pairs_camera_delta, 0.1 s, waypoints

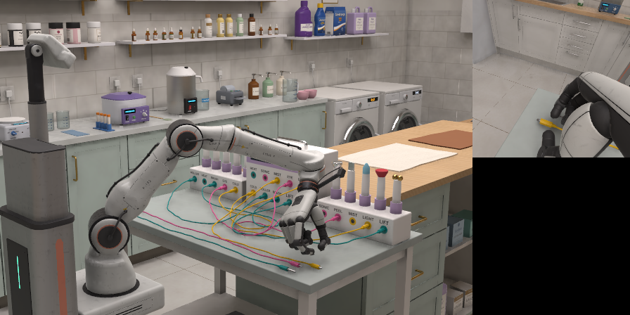R 237 282 1953, 31 95 -9, -69 16 -71, 13, tips 24 42 155, 25 91 156, 9 62 105, -14 58 94, -30 56 84. Base. Camera 746, 0 -98 -22

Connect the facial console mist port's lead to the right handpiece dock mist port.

position x=-3 y=+6 z=-2 rotation rx=-0.2 ry=-0.8 rz=+0.0 grip=-5 thumb thumb_x=+0 thumb_y=+5 thumb_z=+0 index index_x=+0 index_y=-5 index_z=+0 middle middle_x=+0 middle_y=+0 middle_z=+0 ring ring_x=+0 ring_y=+0 ring_z=-2 little little_x=+0 little_y=+0 little_z=+0 | base forward=+1 left=+0 turn_left=+0.0
